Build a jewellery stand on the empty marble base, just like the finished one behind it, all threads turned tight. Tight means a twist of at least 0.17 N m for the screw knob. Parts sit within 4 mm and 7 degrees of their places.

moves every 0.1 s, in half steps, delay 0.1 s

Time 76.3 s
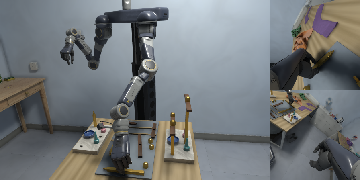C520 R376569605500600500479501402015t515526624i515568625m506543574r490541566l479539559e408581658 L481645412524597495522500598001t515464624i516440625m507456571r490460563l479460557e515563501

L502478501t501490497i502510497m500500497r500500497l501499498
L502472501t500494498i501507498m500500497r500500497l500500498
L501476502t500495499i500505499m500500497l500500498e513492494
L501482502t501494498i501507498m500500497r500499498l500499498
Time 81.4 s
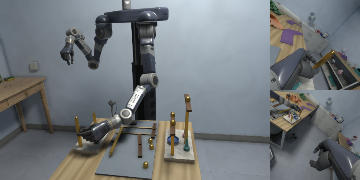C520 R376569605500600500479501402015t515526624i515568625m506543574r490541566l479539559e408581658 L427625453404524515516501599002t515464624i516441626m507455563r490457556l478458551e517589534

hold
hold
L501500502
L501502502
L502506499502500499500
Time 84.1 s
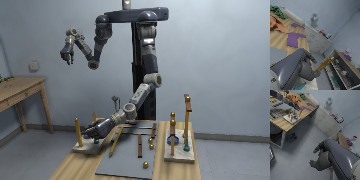C520 R376569605500600500479501402015t515526624i515568625m506543574r490541566l479539559e408581658 L435620452405530510510499599015t515474624i515432626m506457573r490459563l478460558e523590538

L517490510499478480500r500500502l500501501e521504530
L513492509500482484500r500500502
L510494508500484485500
L512496507502484485500l501500501
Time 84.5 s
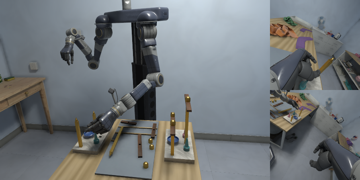C520 R376569605500600501479501402015t515526624i515568625m506543574r490541566l479539559e408581658 L439618454411545494493500600015t515474624i515432626m506457574r490459565l478461559e526592548

L515498508503482482500
L517500510502480479500e470506535
L517500510504478476500e474504528
L520500511508476475500
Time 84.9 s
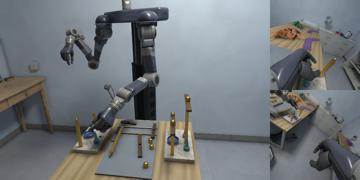C520 R376569605500600500479501402015t515526624i515568625m506543574r490541566l479539559e408581658 L442619455419557484481500598015t515474624i515432626m506457574r490459566l479460559e521593554

L523496508508474475500
L523496508508472475500
L521496507510472475500
L521496507510474475500
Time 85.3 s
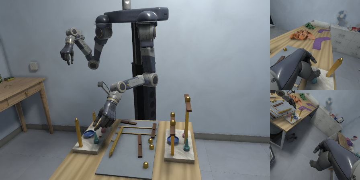C520 R376569605500600500479501402015t515526624i515568625m506543574r490541566l479539559e408581658 L447619457438574473459499591015t515474624i515432626m506457574r490459566l479460559e519594555

L521496507512474476500
L519496509514474477500
L519496509514474477500
L519498507516474477500
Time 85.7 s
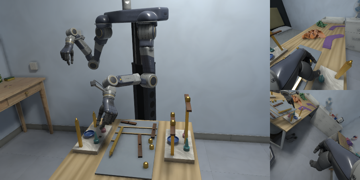C520 R376569605500600500479501402015t515526624i515568625m506543574r490541566l479539559e408581658 L452618458458586470441500581015t515474624i515432626m506457574r490459566l479460559e516592547

L519498507519474478500
L521498507519474480500
L521498507520474482500
L521498507520474482500
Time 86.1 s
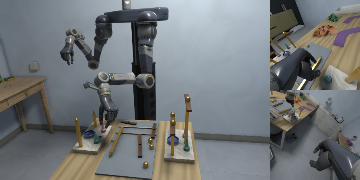C520 R376569605500600500479501402015t515526624i515568625m506543574r490541566l479539559e408581658 L456618460476594475428500569015t515474624i515432626m506457574r490459566l479460559e511590539

L521498507522474483500
L520498505522474483500
L520500505523474485500
L522500504523474487500
